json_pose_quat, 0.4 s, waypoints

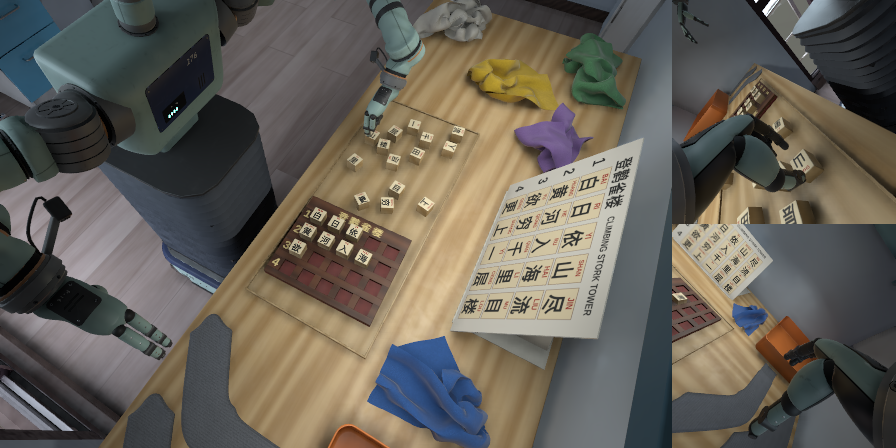R 418 -424 1084, 0 0 -100, 100 -1 0, 81, tips 13 -10 103, 18 89 104, 3 90 105. L 453 257 822, 0 0 -100, 6 100 0, 21, tips 13 -16 104, 13 -63 105, 5 -36 62. Base. Camera 710 -408 1580, -24 42 -87, 88 48 -1
{"right": {"position": [0.418, -0.424, 1.084], "rotation": [0.001, 0.710, 0.704, 0.000], "gripper": 0.081, "thumb": [0.013, -0.010, 0.103], "index": [0.018, 0.089, 0.104], "middle": [0.003, 0.090, 0.105]}, "left": {"position": [0.453, 0.257, 0.822], "rotation": [0.001, -0.032, -0.999, 0.001], "gripper": 0.021, "thumb": [0.013, -0.016, 0.104], "index": [0.013, -0.063, 0.105], "middle": [0.005, -0.036, 0.062]}, "base": [0.000, 0.000, 0.000]}

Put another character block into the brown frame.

{"right": {"position": [0.419, -0.424, 1.084]}, "left": {"position": [0.453, 0.257, 0.799], "gripper": 0.023, "thumb": [0.013, -0.015, 0.104], "index": [0.013, -0.064, 0.105], "middle": [0.005, -0.036, 0.061]}}
